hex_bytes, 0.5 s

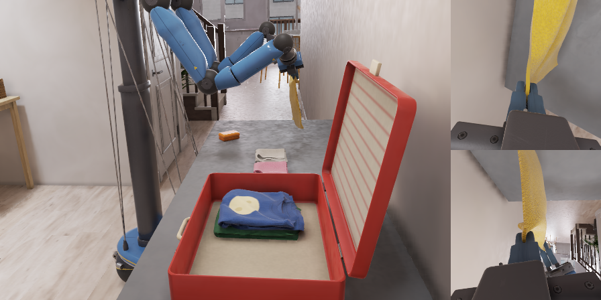R 281 265 1705, 32 64 70, -95 24 21, 3. L 295 282 1899, 49 87 -6, -86 49 9, 7. Base. Camera 574, -1 32 95, 100 4 0

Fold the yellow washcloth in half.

A0B86492D746829848FF17F488BA747BF7E781AFFF800800800
